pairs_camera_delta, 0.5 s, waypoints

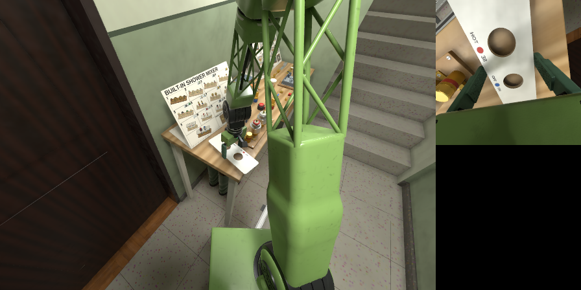R 70 28 798, 0 66 76, -77 49 -42, 95. Camera 641, 0 -66 -76

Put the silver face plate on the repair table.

position x=+0 y=+4 z=+4 rotation rx=+0.5 ry=-0.3 rz=+0.4 grip=-10
